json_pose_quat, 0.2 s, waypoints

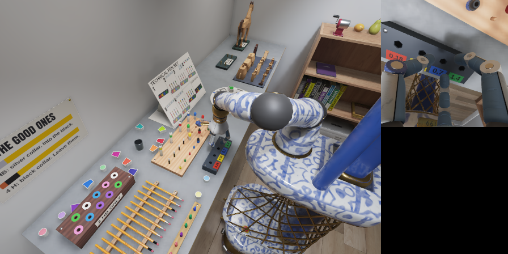R 368 67 78, 0 -1 -100, -9 -100 1, 37, tips 0 -27 146, 23 13 147, -23 13 147. Base. Camera 178 704 822, 33 -63 -70, -88 -47 2
{"arm": {"position": [0.368, 0.067, 0.078], "rotation": [0.004, 0.999, -0.045, 0.001], "gripper": 0.037, "thumb": [0.000, -0.027, 0.146], "index": [0.023, 0.013, 0.147], "middle": [-0.023, 0.013, 0.147]}, "base": [0.000, 0.000, 0.000]}

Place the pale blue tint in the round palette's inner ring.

{"arm": {"position": [0.359, 0.135, 0.079], "rotation": [0.000, 0.999, -0.045, 0.001], "thumb": [0.000, -0.026, 0.146]}}
